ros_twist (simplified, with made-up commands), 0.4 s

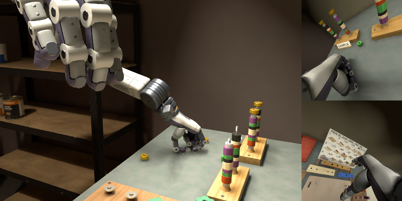R 633 53 356, 0 0 -100, 100 0 0, 96, tips 15 -12 123, 21 106 124, 4 106 125, -13 107 122, -28 104 102. L 349 591 -4, 1 0 -100, -57 -82 0, 12, tips 17 -28 106, 17 -66 108, 7 -43 74, -10 -40 66, -22 -39 59. Camera 870 -72 387, -70 67 -25, 69 72 0

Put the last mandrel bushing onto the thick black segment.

right_twist: {linear: {x: 0.000, y: 0.000, z: 0.000}, angular: {x: 0.00, y: 0.00, z: 0.00}}
right_gripper: {position: 0.096}
right_thumb: {thumb_x: 0.000, thumb_y: 0.000, thumb_z: 0.000}
right_index: {index_x: 0.000, index_y: 0.000, index_z: 0.000}
right_middle: {middle_x: 0.000, middle_y: 0.000, middle_z: 0.000}
right_ring: {ring_x: 0.000, ring_y: 0.000, ring_z: 0.000}
right_little: {little_x: 0.000, little_y: 0.000, little_z: 0.000}
left_twist: {linear: {x: 0.000, y: 0.000, z: 0.000}, angular: {x: 0.00, y: 0.00, z: 0.00}}
left_gripper: {position: 0.005}
left_thumb: {thumb_x: 0.003, thumb_y: -0.013, thumb_z: 0.000}
left_index: {index_x: 0.003, index_y: 0.013, index_z: -0.001}
left_middle: {middle_x: 0.000, middle_y: 0.000, middle_z: 0.000}
left_ring: {ring_x: 0.000, ring_y: 0.000, ring_z: 0.000}
left_little: {little_x: 0.000, little_y: 0.000, little_z: 0.000}
